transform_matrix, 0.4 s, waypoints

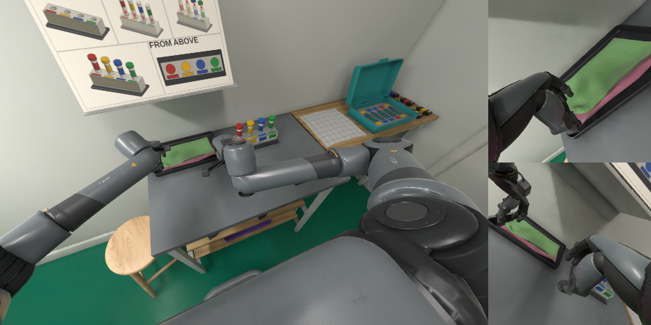R 527 -104 945, 28 0 -96, 96 -1 28, 44, tips 17 17 123, 26 77 125, 6 77 125, -13 40 66. L 680 126 854, -1 2 -100, -100 8 1, 51, tips 17 -13 124, 27 -81 125, 6 -80 125, -13 -40 67. Base. Head -22 51. Camera 121 -29 1412, 58 -24 -78, -37 -93 0
right matrix: 0.009 0.961 0.277 0.527 1.000 -0.009 -0.002 -0.104 0.001 0.277 -0.961 0.945; gripper: 0.044; thumb: 0.017 0.017 0.123; index: 0.026 0.077 0.125; middle: 0.006 0.077 0.125; ring: -0.013 0.040 0.066
left matrix: -0.081 -0.997 -0.008 0.680 -0.996 0.081 0.023 0.126 -0.022 0.009 -1.000 0.854; gripper: 0.051; thumb: 0.017 -0.013 0.124; index: 0.027 -0.081 0.125; middle: 0.006 -0.080 0.125; ring: -0.013 -0.040 0.067
base: 0.000 0.000 0.000
head: -0.384 0.892

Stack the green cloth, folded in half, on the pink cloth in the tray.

left matrix: -0.147 -0.989 -0.007 0.685 -0.989 0.147 0.022 0.128 -0.020 0.010 -1.000 0.854; gripper: 0.038; thumb: 0.017 -0.017 0.124; index: 0.026 -0.074 0.125; middle: 0.006 -0.072 0.125; ring: -0.013 -0.041 0.067
